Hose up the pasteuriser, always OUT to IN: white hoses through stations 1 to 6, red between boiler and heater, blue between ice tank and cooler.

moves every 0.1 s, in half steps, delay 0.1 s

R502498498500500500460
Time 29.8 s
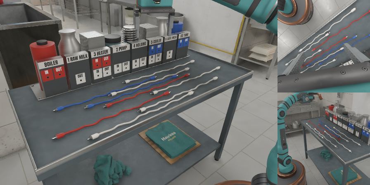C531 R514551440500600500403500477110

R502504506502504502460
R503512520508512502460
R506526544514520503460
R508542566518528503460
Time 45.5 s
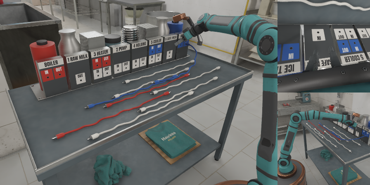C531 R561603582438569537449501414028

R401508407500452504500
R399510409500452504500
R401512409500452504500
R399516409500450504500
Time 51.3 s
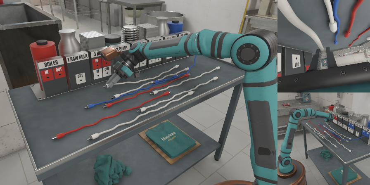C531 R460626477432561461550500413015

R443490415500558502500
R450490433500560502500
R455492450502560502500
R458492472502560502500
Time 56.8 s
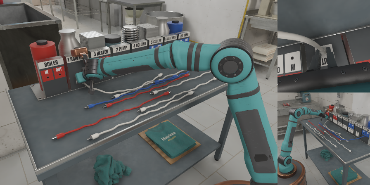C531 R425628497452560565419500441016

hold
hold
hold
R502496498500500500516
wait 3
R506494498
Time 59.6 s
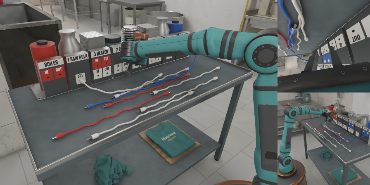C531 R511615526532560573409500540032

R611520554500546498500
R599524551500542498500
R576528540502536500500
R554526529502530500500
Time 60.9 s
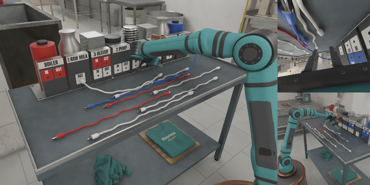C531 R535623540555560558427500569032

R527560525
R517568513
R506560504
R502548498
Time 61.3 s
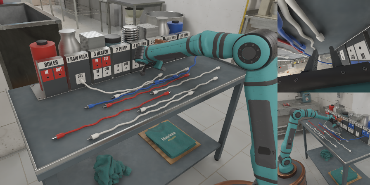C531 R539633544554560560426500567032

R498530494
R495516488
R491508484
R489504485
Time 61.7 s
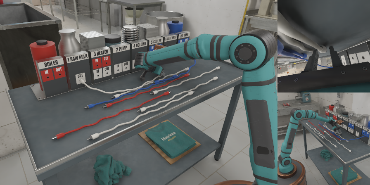C531 R538639543554560560426500567032

R491500488
hold
hold
R502498498498500500468
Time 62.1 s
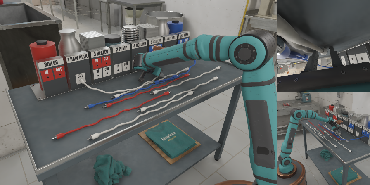C531 R537639542554559560426500567032

R502498498
hold
hold
hold
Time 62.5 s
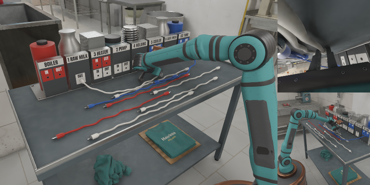C531 R536639542554560560426500567016

hold
R498480494
R491460490500498500500
R475438479502484500500
R458430468502470500500
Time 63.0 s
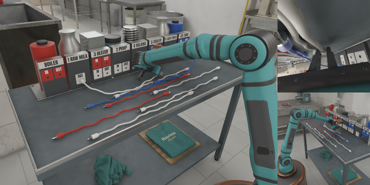C531 R535634540553560561424501565016

R439434455502454502500
R427444450500446502500
R421460450500442502500
R419470454500440500500
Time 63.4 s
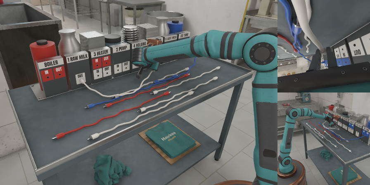C531 R523624533532559574408500540016

R419480456500438502500
R420486458500438502500
R420490460500438502500
R418496464500438502500
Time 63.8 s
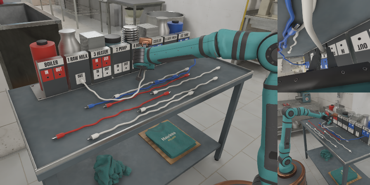C531 R508622525504559580400501505016

R416502471500438502500
R416506475500440502500
R415512483500440502500
R415516489500440502500
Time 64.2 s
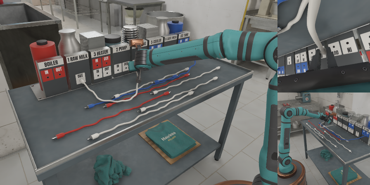C531 R493623521476559577405501469016

R422520502498444502500
R431520514500452502500
R443518527500468502500
R458512530
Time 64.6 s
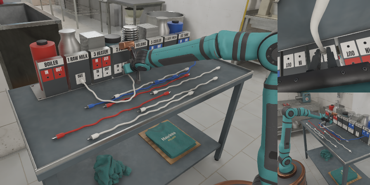C531 R480627522454559566418501443016

R475506523
hold
R500496502
hold
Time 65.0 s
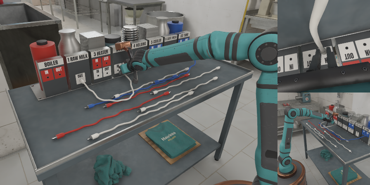C531 R477628526452559565419500441016

hold
R498498504
R492498508
R491498513
R491498513
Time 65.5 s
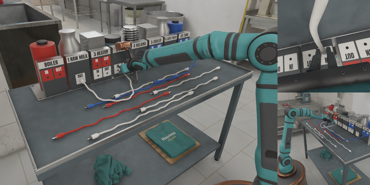C531 R476628527453559565419500441016

R493496512
R495496510
R493496512500500502500
R491496515
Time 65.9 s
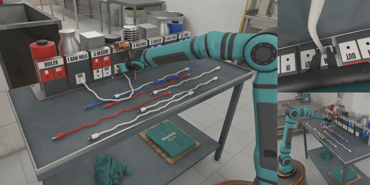C531 R475628529452559565419500441016

R489498519
R487498521502500502500
R487498521504500504500
R483498525
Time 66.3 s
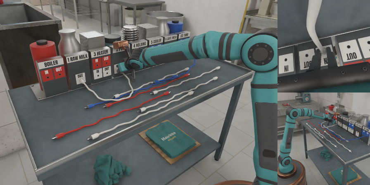C531 R474628530452560565419500441016

R483498527506500504500
R483498527
hold
R489498519
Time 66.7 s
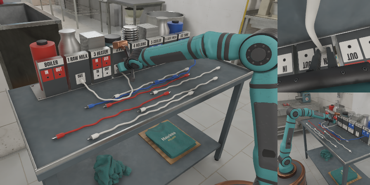C531 R473628531452559565419500441016

R496496508502500502500
R504496498500500502500
R506496496
R506496496500500500500
hold
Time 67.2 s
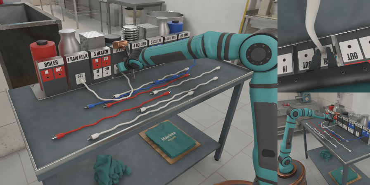C531 R473628531452559565419499441016

hold
hold
R502496498500500500500 B500500500
hold
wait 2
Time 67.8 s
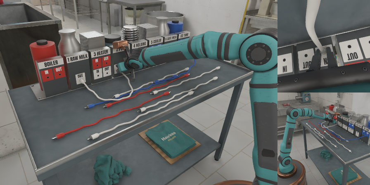C531 R473628531452559565419500441016

R504496498500500500512
hold
R504494498
R507484490
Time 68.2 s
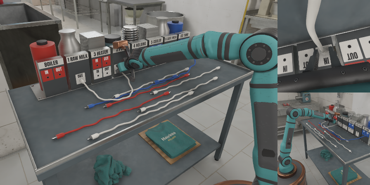C531 R473628531452559565419500441028

R513470479
R516458467500492500500
R518456459500480500500
R516460457500470500500
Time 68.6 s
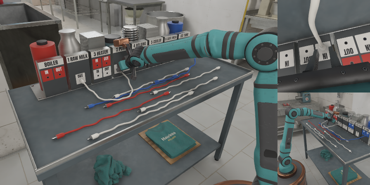C531 R475623527449559563422500437028

R514468457500466500500
R510474461500466500500
R508480464500466500500
R506482462500462500500
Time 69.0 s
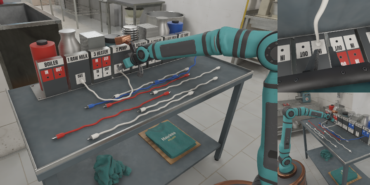C531 R477618520438560551436500423028

R506482458500458500500
R508484456500454500500
R507486450498450500500
R505486446498444500500
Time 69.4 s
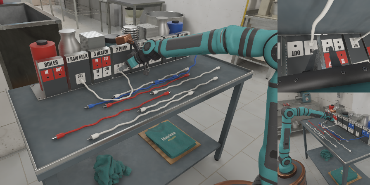C531 R478617512427560533458500409028

R505486444500440500500
R503490444500440500500
R503494446500440500500
R505498446498440500500
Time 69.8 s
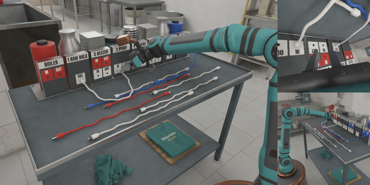C531 R478615503420560506492501400028

R503500446498438500500
R503502446500440498500
R503506448500440498500
R501508448500440498500
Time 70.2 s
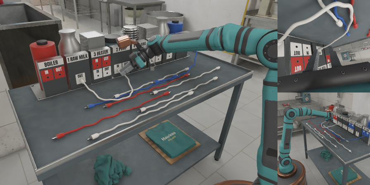C531 R478615494423561478528501404028

R499514448498438498500
R499516450500440498500
R497520454500444498500
R498522462500450498500
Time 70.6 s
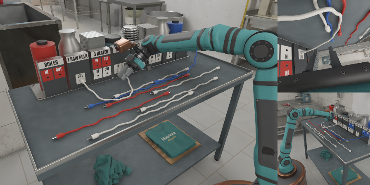C531 R478618485436561453560501420028

R496524472500458498500
R497520482500468498500
R499512490498480498500
hold
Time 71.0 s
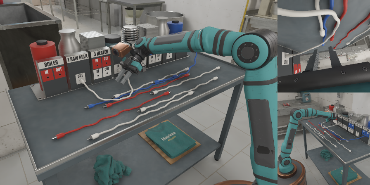C531 R477622482448561441575501434028

R502500498
R502496498500500500500
hold
R500502496502502500500
R491514488502510500500
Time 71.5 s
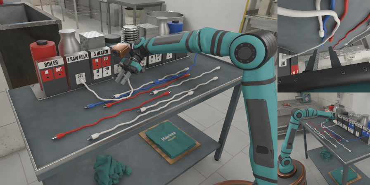C531 R477623481448561440576500435028

R483530479502518498500
R479546475504524498500
R481556477504524498500
R487556485
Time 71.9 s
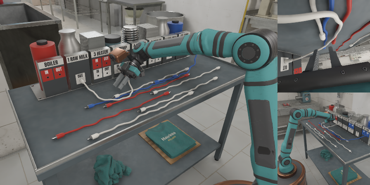C531 R473630478443563448567500426028

R492546492
R492528504
R491512511
R493500510
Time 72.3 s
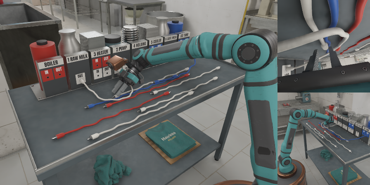C531 R471637478441563450565500424028

R494500508
R498506504
R500512502
R502512500
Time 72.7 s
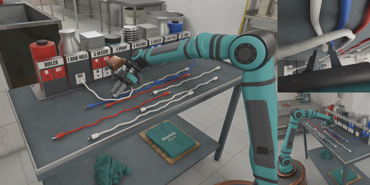C531 R470638479441563450565500424028

R502506498
R502502498
hold
R502498500500500500472
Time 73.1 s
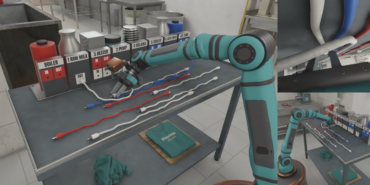C531 R470639479441563450565500424028

hold
hold
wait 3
R501478490
R499460478
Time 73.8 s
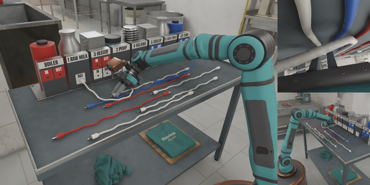C531 R470639479441563450565500424016

R493442452
R488438427
R482454399
R479472379
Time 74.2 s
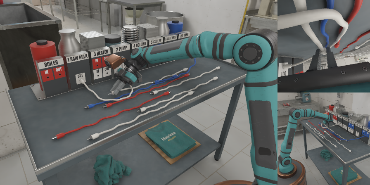C531 R468631471441564450565500424016

R479488369
R477492365
R478490363
R478488363
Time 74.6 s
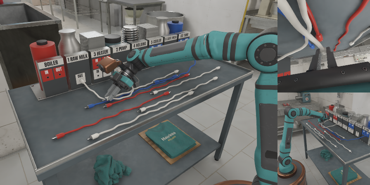C531 R464628448441564450565500424016

R478484363
R477486365
R477486365
R477488365500502500500
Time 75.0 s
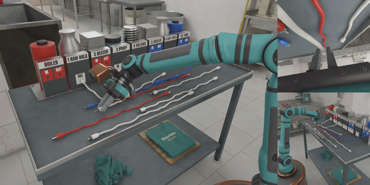C531 R460627424441564450565500424016

R477488365500506500500
R475488367500514502500
R473488379498528502500
R475484401498542502500
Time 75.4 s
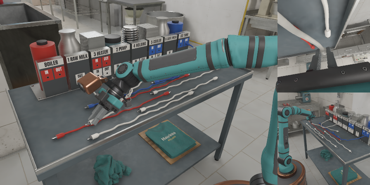C531 R455625401439564453561500421016

R482484459498552502500
R489482521500558504500
R498486580500562504500
R504488612500562502500
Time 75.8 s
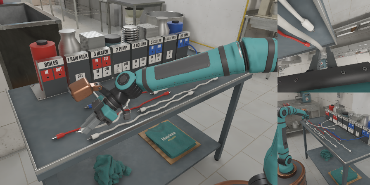C531 R451623395427563473534500406016

R509490632500560502500
R512492640502558502500
R512492642502556502500
R512494640502554502500
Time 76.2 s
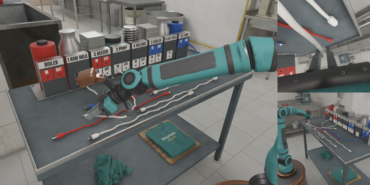C531 R452622417422562500500499400016

R512496636502552502500
R511498634502550502500
R511498632502548500500
R509500634502548500500
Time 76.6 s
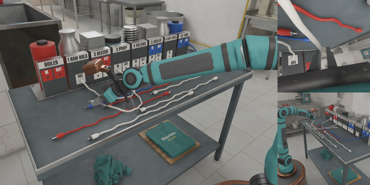C531 R454622440424561523470499405016

R510500638502548500500
R508502642504550500500
R508504644504550500500
R506506644504548502500
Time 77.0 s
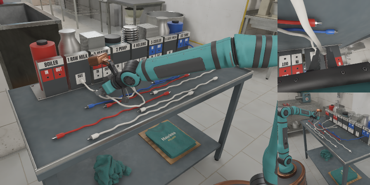C531 R455623463434561544444499417016

R504508644502548502500
R500512642502546500500
R493514633502536500500
R487516621504524500500
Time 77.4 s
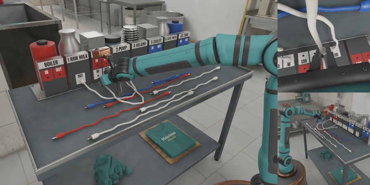C531 R454625488448561560424499435016

R483514599
R484512575
R489506547
hold
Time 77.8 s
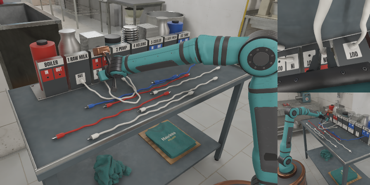C531 R451628504453560564419500441016

R500498506
hold
hold
hold
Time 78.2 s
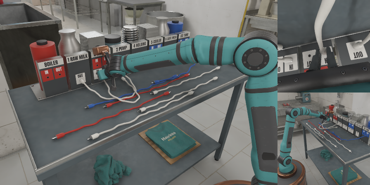C531 R450628506453560565419500441016

hold
R498498504
R495498510498500500500
R493498514
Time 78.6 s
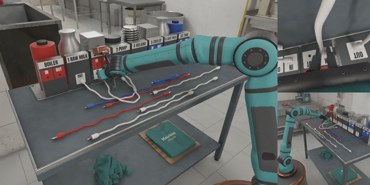C531 R450629506453560565419500441016

R493496514
R495494512
R495492512
R493494512
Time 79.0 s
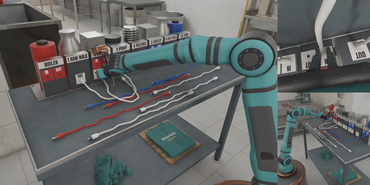C531 R448629509453560564419500441016

R491496515502500502500
R489496517504500504500
R487496521506500504500
R487496521506500504500
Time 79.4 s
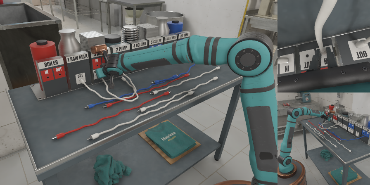C531 R447629511453560564419499441016

R485496523
R483496525
R483496525506498506500
hold
